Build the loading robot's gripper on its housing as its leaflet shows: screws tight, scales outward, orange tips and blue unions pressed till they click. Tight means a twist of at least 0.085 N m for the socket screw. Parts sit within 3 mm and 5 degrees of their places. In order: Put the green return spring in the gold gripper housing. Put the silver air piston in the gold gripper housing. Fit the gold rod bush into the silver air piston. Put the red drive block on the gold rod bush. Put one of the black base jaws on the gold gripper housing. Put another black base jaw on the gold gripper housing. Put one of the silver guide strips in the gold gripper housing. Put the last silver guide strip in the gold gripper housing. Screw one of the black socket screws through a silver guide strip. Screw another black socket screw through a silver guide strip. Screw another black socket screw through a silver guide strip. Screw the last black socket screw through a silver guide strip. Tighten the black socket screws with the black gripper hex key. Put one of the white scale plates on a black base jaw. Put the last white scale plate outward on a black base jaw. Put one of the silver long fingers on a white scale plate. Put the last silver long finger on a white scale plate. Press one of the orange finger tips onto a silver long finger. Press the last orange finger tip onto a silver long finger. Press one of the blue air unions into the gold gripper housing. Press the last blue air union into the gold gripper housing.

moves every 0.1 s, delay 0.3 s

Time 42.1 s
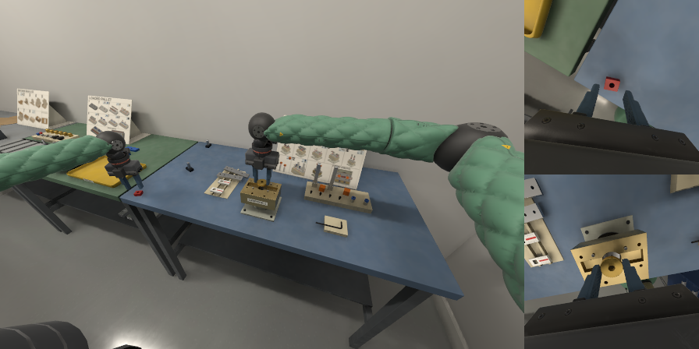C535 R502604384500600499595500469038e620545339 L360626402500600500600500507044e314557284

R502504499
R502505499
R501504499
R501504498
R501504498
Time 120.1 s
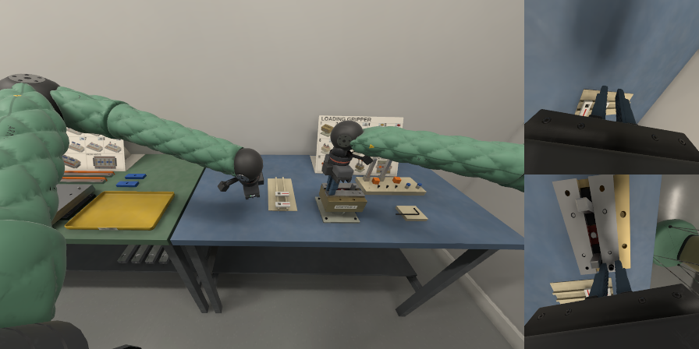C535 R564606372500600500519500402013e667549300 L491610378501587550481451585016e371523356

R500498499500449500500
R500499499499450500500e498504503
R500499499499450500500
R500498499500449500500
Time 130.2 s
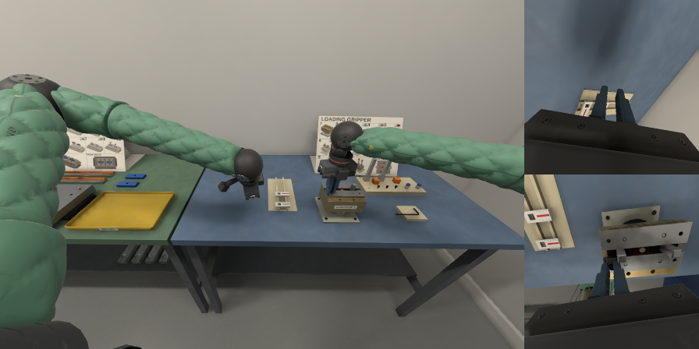C535 R564606373500600500600500501008e667550300 L491610378501587550481451585016e371523357

R501499499500552500500e497499503
R501499499500550500500
R500499499500549500500
R501499499500550499500
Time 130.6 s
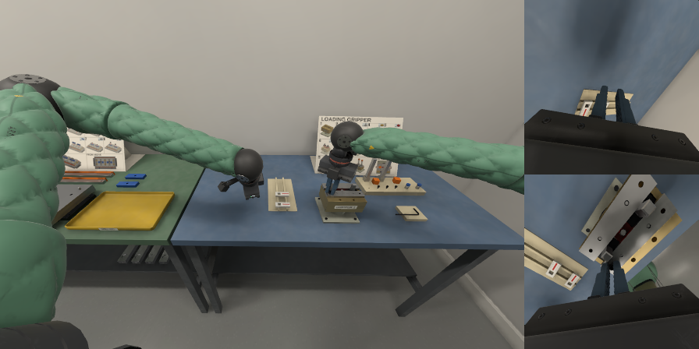C535 R564606373500600500572500430008e667550300 L491610378501587550481451585016e371523357

R501499499501549499500e499499502
R501499499501551500500
R501499499500551500500
R501499499500551500500e496500504
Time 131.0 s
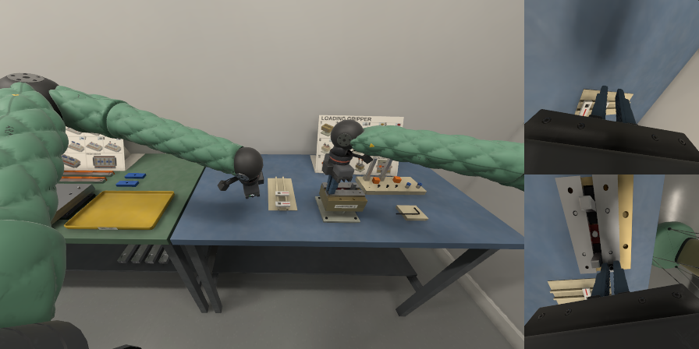C535 R564606373500600499504499400008e667549300 L491609378501587550481451585016e371523356

R500499499500550499500
R500499499500551499500
R500499499501550500500
R501499499501550500500e498498502
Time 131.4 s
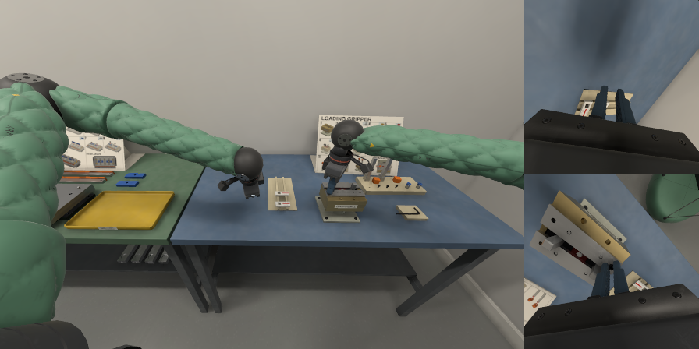C535 R564606373500600500440499420008e667548300 L491609378501587550481451585016e371523356

R501499498500550500500
R500499499500551500500
R500499499500550499500
R500499499500550500500e498500503
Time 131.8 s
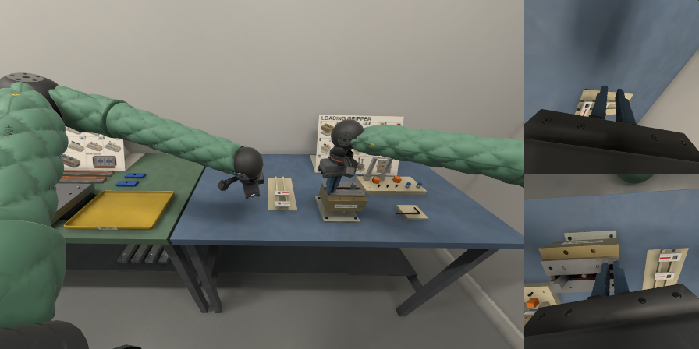C535 R564605373500600500401500484008e667546300 L491609378501587550481451585016e371523356

R500499499500549500500
R500499499500550500500
R500499499500551500500e497498503
R500499499500550499500
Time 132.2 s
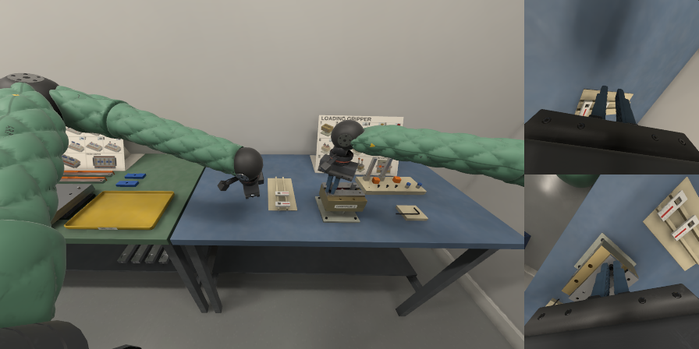C535 R564606373499600500425500566008e667546300 L491609378501587550481451585016e371523356

R500499499500551499500
R500499499500546500500
R500499499501528500500
R500499499501509500500
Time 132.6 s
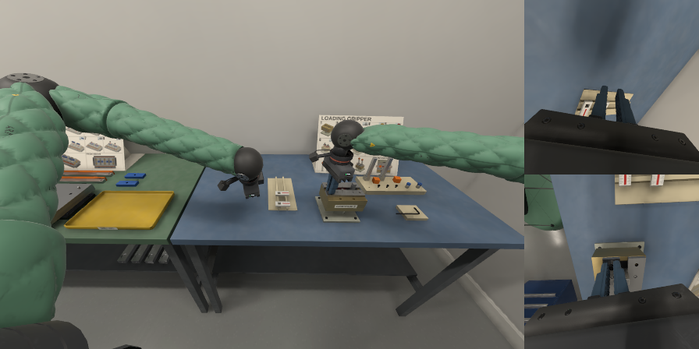C535 R564606373500600500492500600008e667544300 L491609379501587550481451585016e371523356

R500499499500502500500
hold
hold
R500499499500500500510
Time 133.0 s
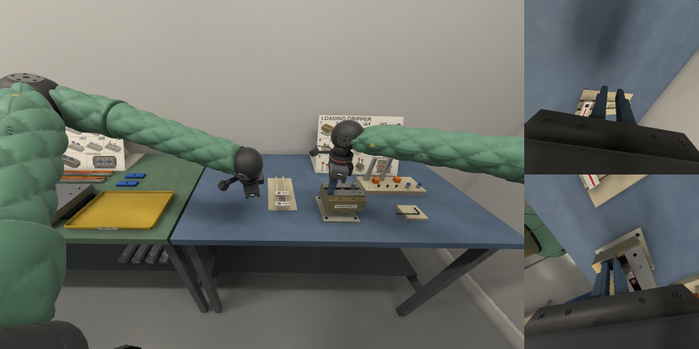C535 R564606373500600500527500596008e667544300 L491609379501587550481451585016e371523356

R500499499500500500505
hold
hold
hold
hold
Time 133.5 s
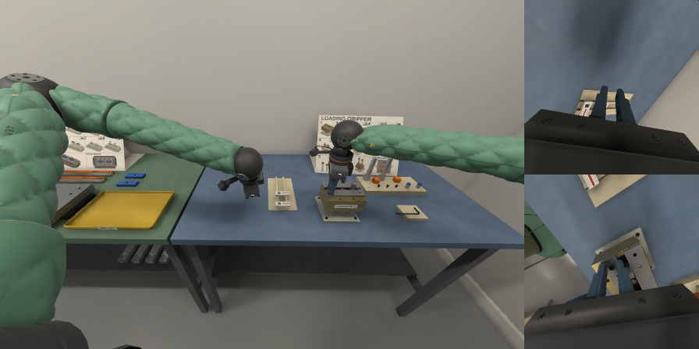C535 R564606373500600500528500596018e666544300 L491609379501587550481451585016e371523356

R500498498500496500500
R500498498500478500500
R500499499500460500500e497503504
R500499499500452500500
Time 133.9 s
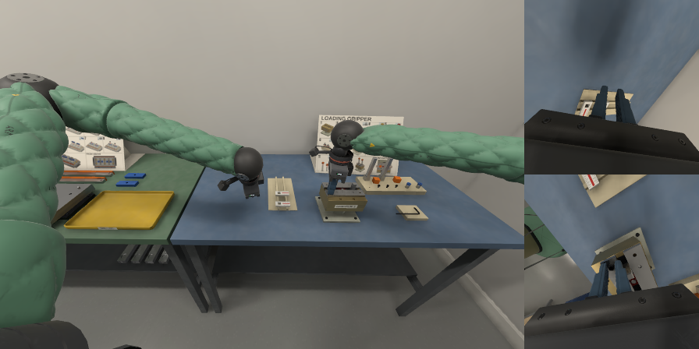C535 R564606373500600500528500596013e666544300 L491609378501587550481451585016e371523356

R500499499500450501500
R500499499500449501500e499505502
R501499499500449500500
R500499499500450500500
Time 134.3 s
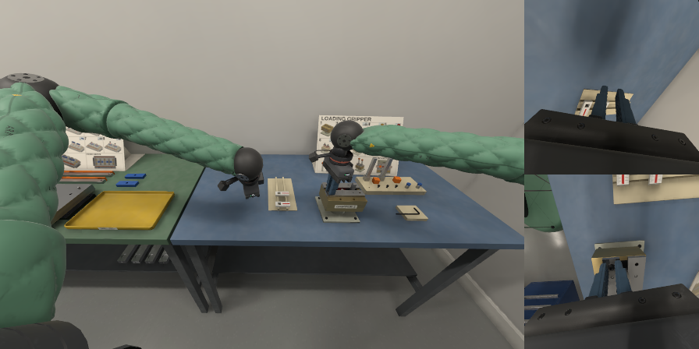C535 R564606373500600500477500597013e666545300 L491609378501587550481451585016e371523356

R500499498500450500500
R500498499500450500500e498502503
R500498499500450500500
R500498499500449500500
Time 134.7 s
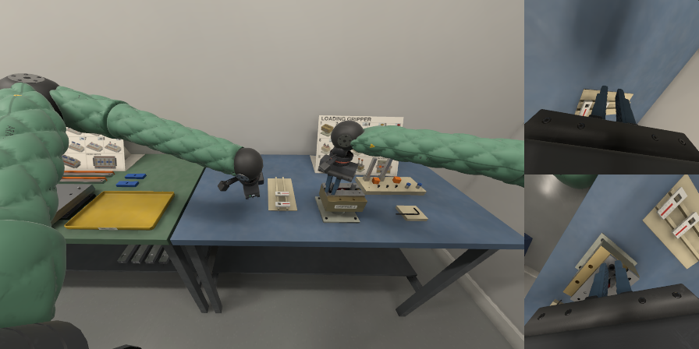C535 R564606373500600499415500553013e667547300 L491609378501587550481451585016e371523356

R500499499500449500500
R500499499500451500500e498503503
R500499499500451500500
R500498499500449501500
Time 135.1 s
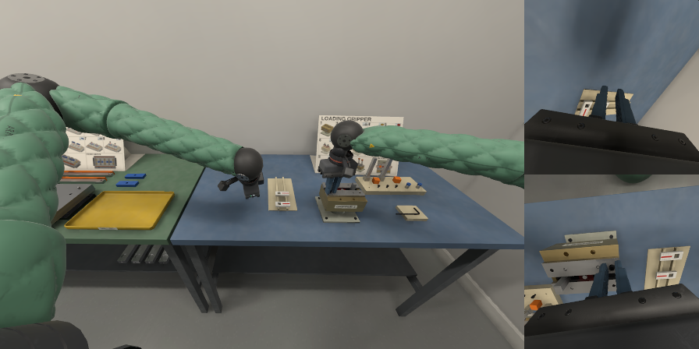C535 R564606373500600499403500478013e667547300 L491609378501587550481451585016e371523356

R500498499500449501500e499505502
R501499499500450500500
R500499499500450500500
R500500498500450500500e497502503
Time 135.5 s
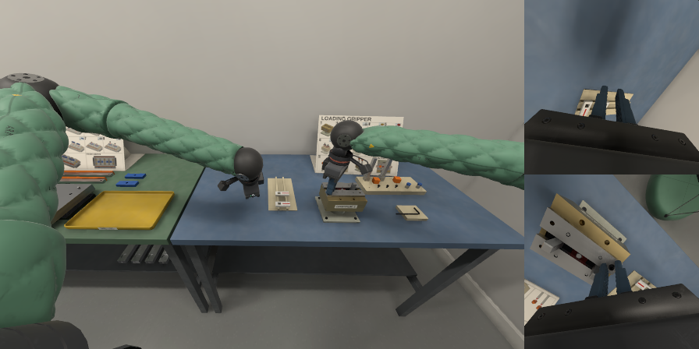C535 R564606373500600500445500416013e667548300 L491609378501587550481451585016e371523356

R500499499500450500500
R500498499500450500500
R500498499500450500500
R500499499500449500500e498502503
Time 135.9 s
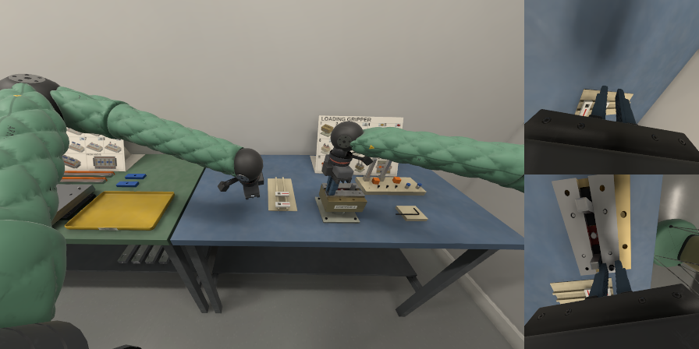C535 R564606373500600500520500402013e667548300 L491609378501587550481451585016e371523356

R500499499500450500500
R500498499500449500500
R500499498499451500500
R500498499500450500500e498503503
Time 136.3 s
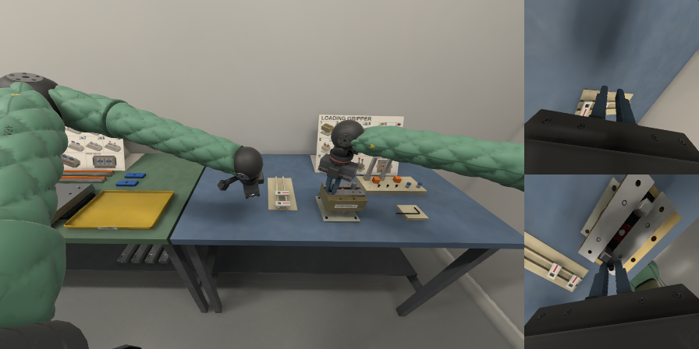C535 R564606373500600500582500443013e667549300 L491609378501587550481451585016e371523356

R500499499500453500500
R500499499500472500500
R500499499500491500500
hold
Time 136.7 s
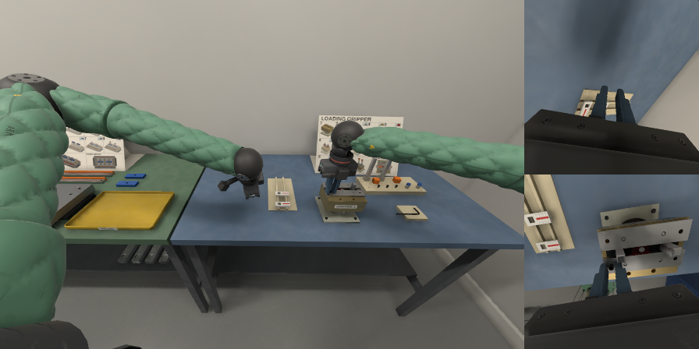C535 R564606373500600500598500517013e667550300 L491610378501587550481451585016e371523356

hold
R500499499500500500487
hold
hold
hold
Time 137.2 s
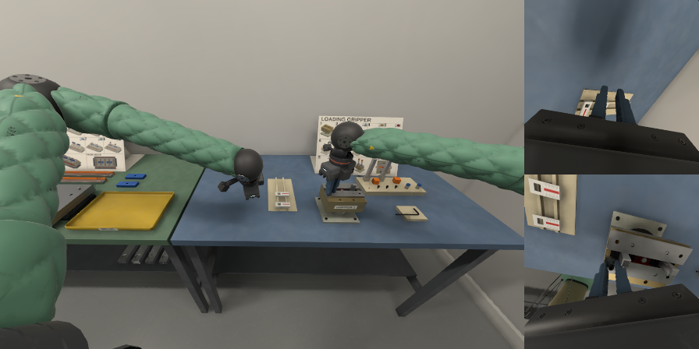C535 R564607373500600500591500541013e667551300 L491610378501587550481451585016e371523357

hold
hold
R500498499500504500500
R500498499500521500500
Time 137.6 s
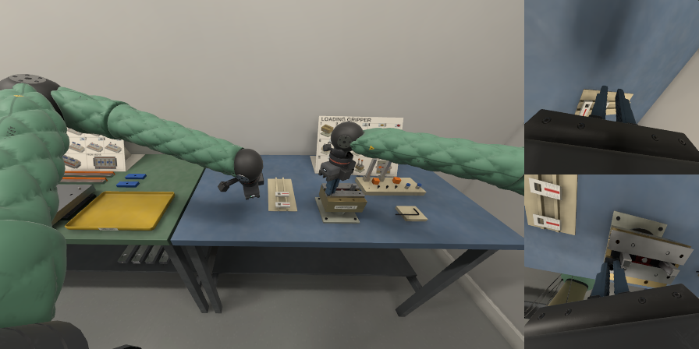C535 R564607373500600500591500542008e667551300 L491610378501587550481451585016e371523357

R500498499501540500500
R500498499501549499500e499499502
R500498499500550500500
R500498499500550500500
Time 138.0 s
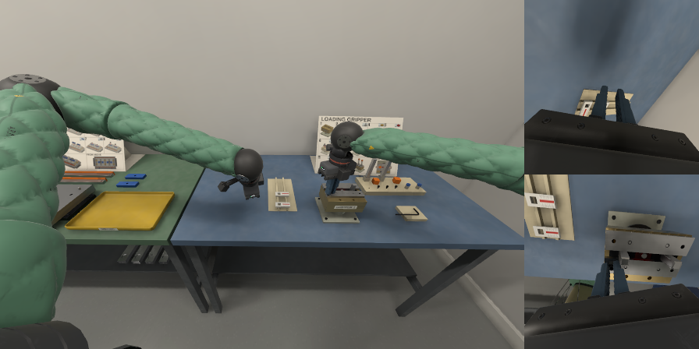C535 R564607373500600500598500520008e667551300 L491610378501587550481451585016e371523357

R501498499500549500500e497498503
R501498499500550500500
R500498499501551499500
R500498499501551499500
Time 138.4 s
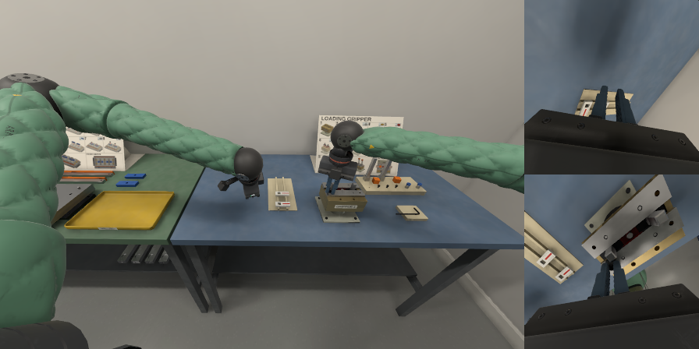C535 R564606373500600500584500446008e667550300 L491609378501587550481451585016e371523356

R500498499500551500500e498499503
R500498499500551500500
R501499499501549500500
R500498499501550500500
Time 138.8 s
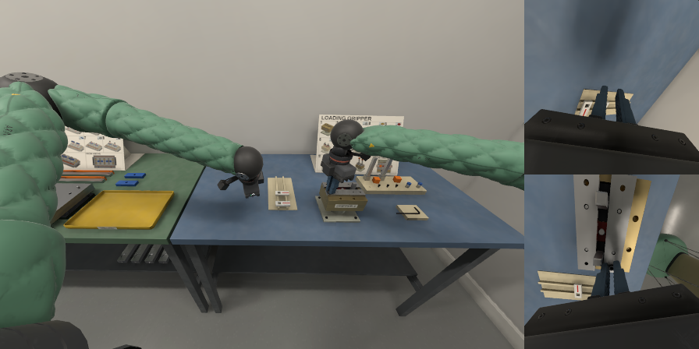C535 R564605373500600500522500402008e667548300 L491609378501587550481451585016e371522356

R500498499500551500500e499500502
R500498499500549500500
R500499499500550500500
R500499499500551499500e498500503
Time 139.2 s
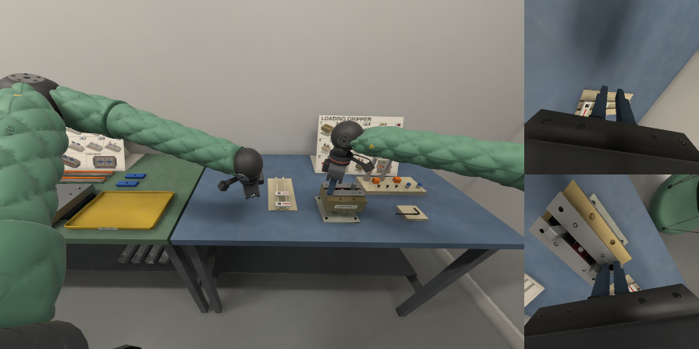C535 R564606373500600500448500415008e667549300 L491609378501587550481451585016e371523356

R500499499500550499500
R500499499501550500500
R500499499501551500500e497499503
R500499499500550500500
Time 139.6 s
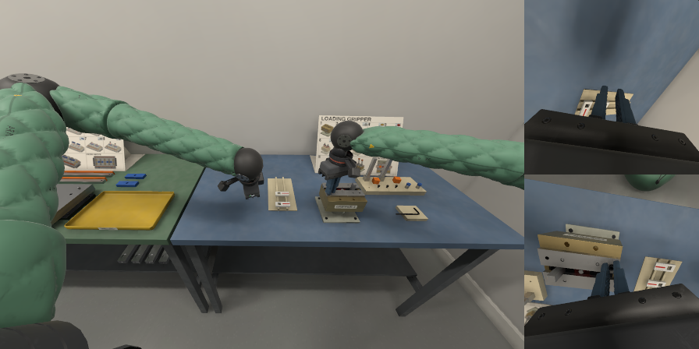C535 R564606373500600499403500475008e667547300 L491609378501587550481451585016e371523356

R500499499500550500500
R500498499500551500500
R500498499500550500500e499499502
R500498499500550500500
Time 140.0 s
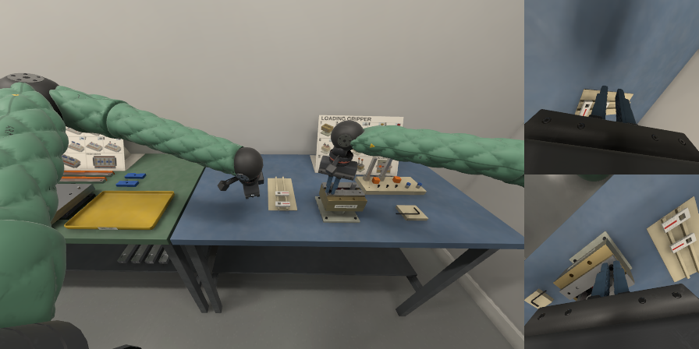C535 R564606373500600500409500541008e667546300 L491609378500587550481451585016e371523356

R500499499500551499500
R500499499500551499500e498499503
R500499499500547500500
R500499499500529500500
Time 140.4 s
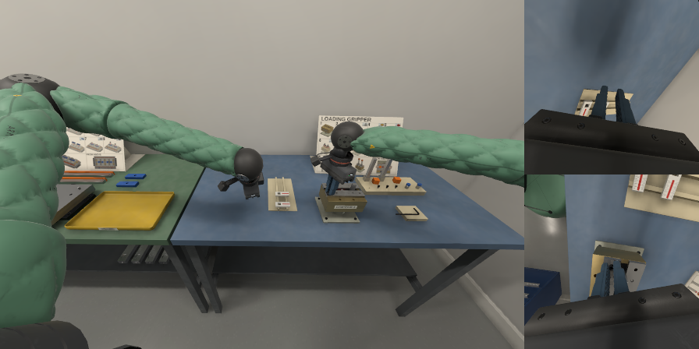C535 R564607373499600500473500596008e667546300 L491610378501587550481451585016e371523356

hold
hold
hold
R500498499500500500510
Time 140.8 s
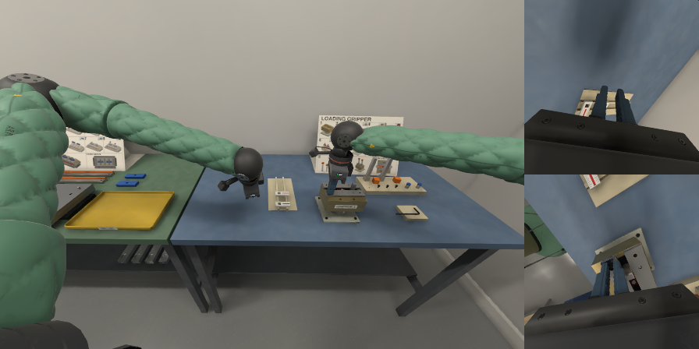C535 R564606373500600500527500596008e667545300 L491609378501587550481451585016e371523356

R500498499500500500505
hold
hold
R500499499500488500500
R500498499500468500500
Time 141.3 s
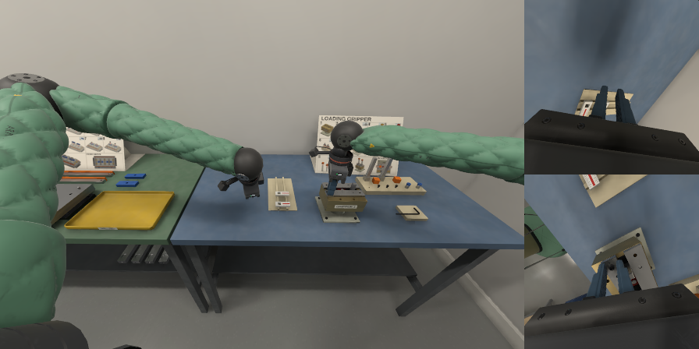C535 R564606373500600500527500596013e666545300 L491609378501587550481451585016e371523356

R500498498500455500500e499502502
R501499498500450500500
R500499499500450500500
R500498499500450501500
